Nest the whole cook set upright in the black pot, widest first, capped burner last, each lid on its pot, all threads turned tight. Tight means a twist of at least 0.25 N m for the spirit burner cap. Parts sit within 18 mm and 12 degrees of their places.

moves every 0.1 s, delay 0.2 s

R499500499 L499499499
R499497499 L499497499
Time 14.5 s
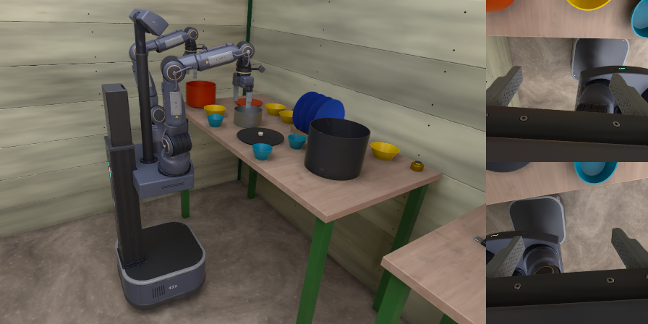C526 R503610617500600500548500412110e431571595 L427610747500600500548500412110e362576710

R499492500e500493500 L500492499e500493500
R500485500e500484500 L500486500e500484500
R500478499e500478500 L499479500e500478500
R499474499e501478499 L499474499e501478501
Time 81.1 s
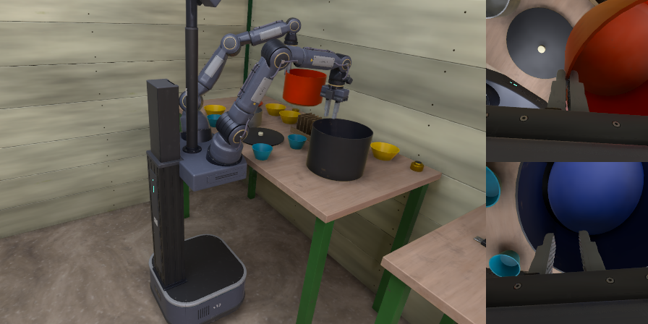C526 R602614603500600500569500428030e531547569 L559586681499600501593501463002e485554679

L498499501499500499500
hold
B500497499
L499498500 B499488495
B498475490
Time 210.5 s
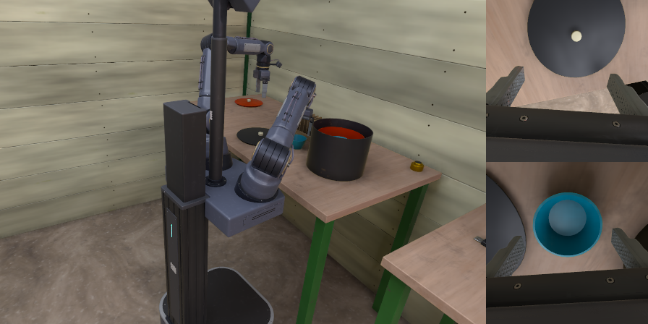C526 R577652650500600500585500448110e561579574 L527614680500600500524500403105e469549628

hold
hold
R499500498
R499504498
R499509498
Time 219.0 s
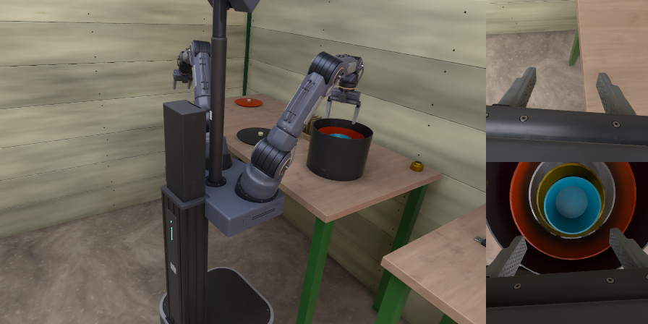C526 R610614593500600500585500448105e569550527 L409628742474582551589500545076e453560642

L448518507505480505500
L464516504504486504500
L479512502503492502500
L491506500
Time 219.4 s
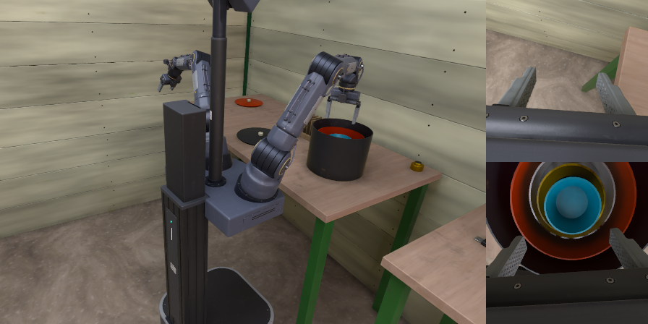C526 R610614593500600500585500448105e569550526 L385634748453575546570500571076e451574654

L497501499500499501500
hold
hold
B500500499
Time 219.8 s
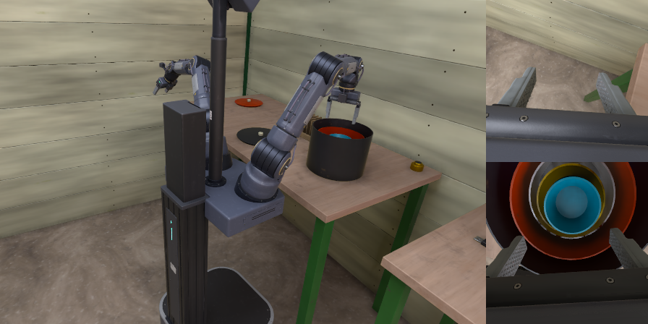C526 R610614593500600500585500448105e569550526 L379638748448573544564500576076e450579657

L500499498 B497499491
B491498475
B484496457
B478495444
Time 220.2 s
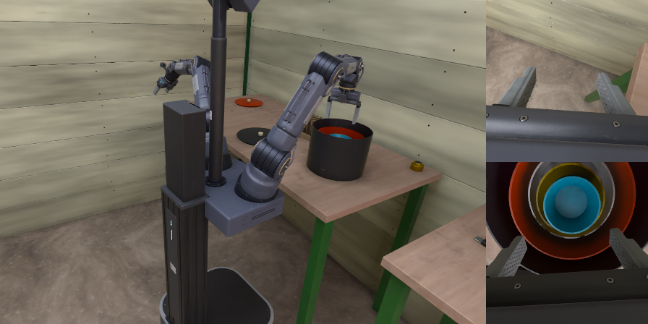C526 R611614592500600500585500447105e569550526 L380638749448573544565501576076e451580657

B475494435
B474494431
B476495435
R500500500 B478495442
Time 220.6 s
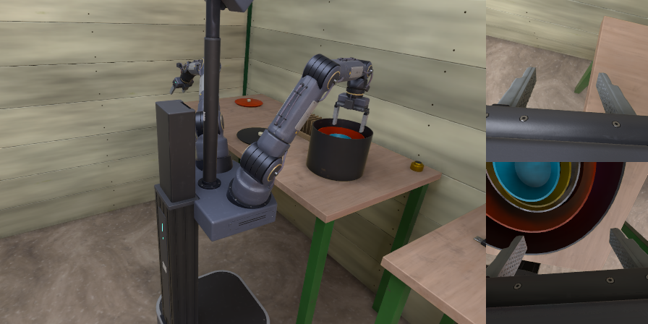C526 R612614566500600500576500435105e560550507 L408638756455573551576500565076e464579655

B484496457
B490498473
B497499489
R500500500 B500499492
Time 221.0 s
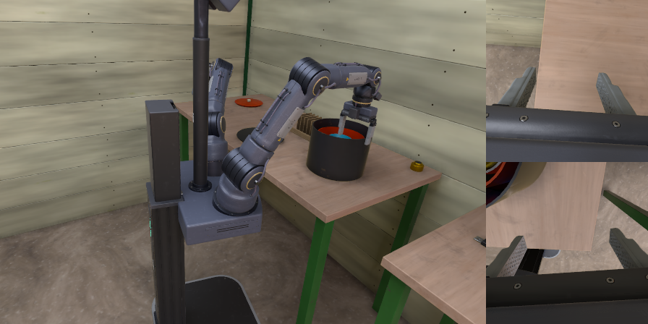C526 R609614538500600500564500423105e548550488 L439638759464573558586501552076e478580650

B502499485
B502498473
B502497463
B502496454
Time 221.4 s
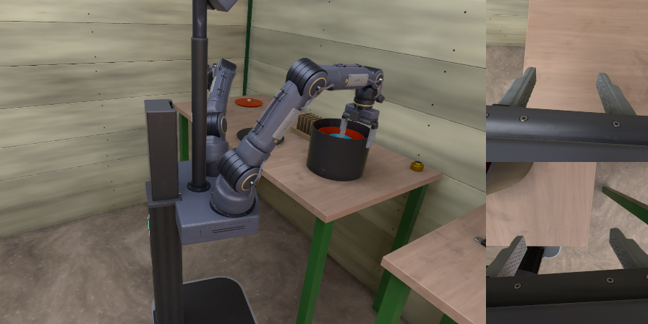C526 R609614533500600500561500421105e547550485 L448638760467573559587501549076e482580649

B502496447
B503496439
B503495431
B504494426
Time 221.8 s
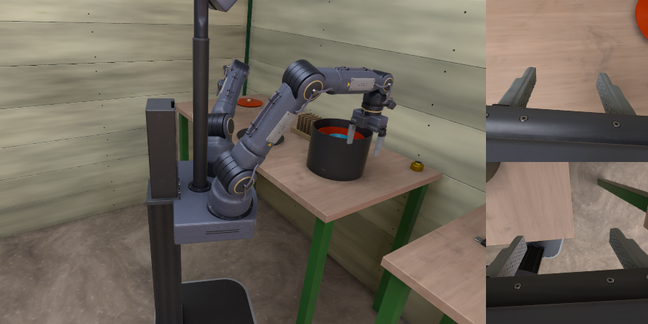C526 R610614514500600500551500414105e542550475 L479638760474573563593501537076e499579646

B504494423
B504494417
B504494416
B504493416
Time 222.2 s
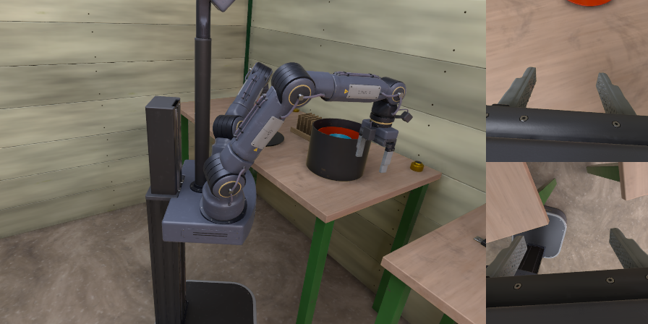C526 R607614484500600500531500405105e532550460 L530638752488573567599501517076e526579636

B504493417
B504493418
B504494420
B503495427
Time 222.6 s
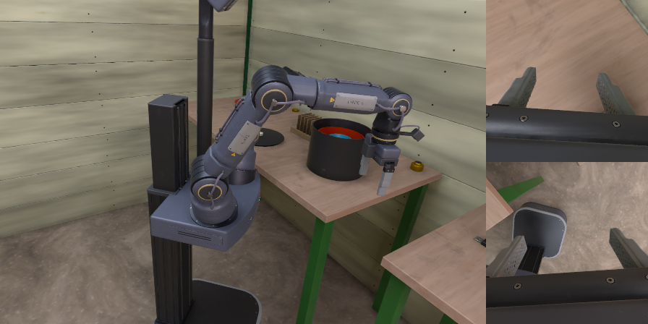C526 R595614451500600500508500400105e517550445 L586638730504573568600501493076e554580618

B503495431
B503495437
B503495444
B502496451
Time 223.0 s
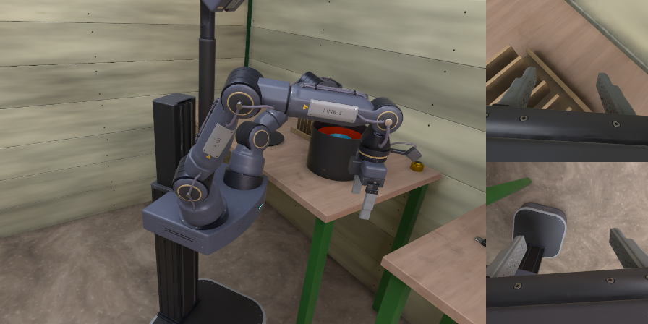C526 R578614424500600500485500401105e500550436 L630638698519573565596501471076e574580597

B502497461
B501498470
B501499482
B501500491
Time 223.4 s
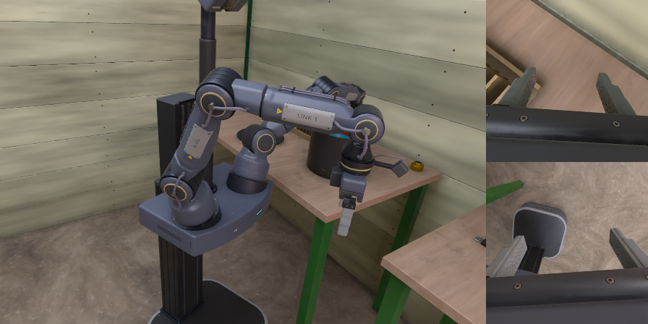C526 R564614409500600500471500404105e489550432 L655638672529573562590501457076e585580580

B501502490
B503507478
B506513461
B509518446
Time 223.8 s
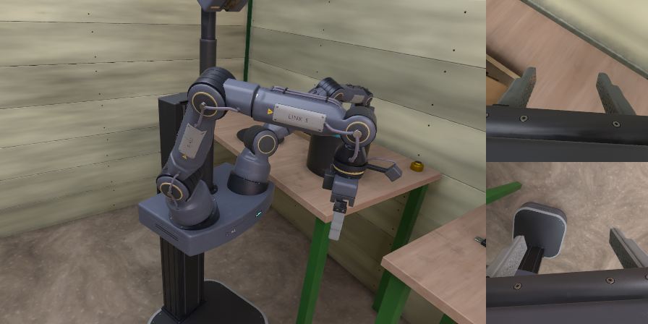C526 R560614405500600500467500405105e486550431 L661638665531573561589501454076e588580575

B511521436
B511522433
B511521435
B509519440
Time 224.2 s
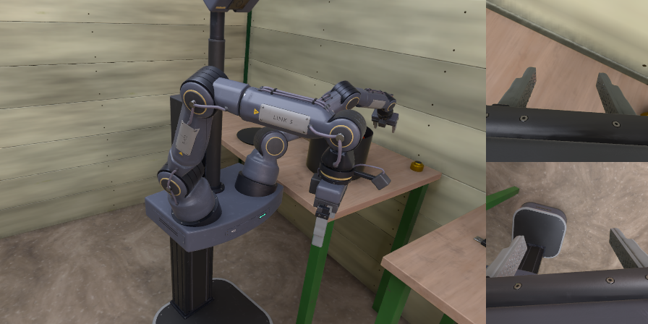C526 R550614398500600500454500411105e481550434 L688638640540573555581500441076e603580562

B507515454
B504510470
hold
hold
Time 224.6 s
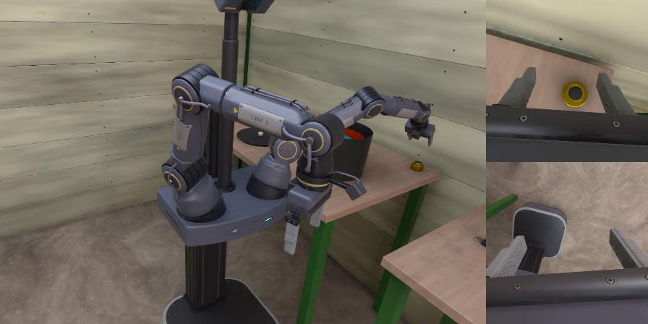C526 R538614391500600500440500420105e475550439 L715638606548573548570501429076e617579544

hold
hold
hold
hold
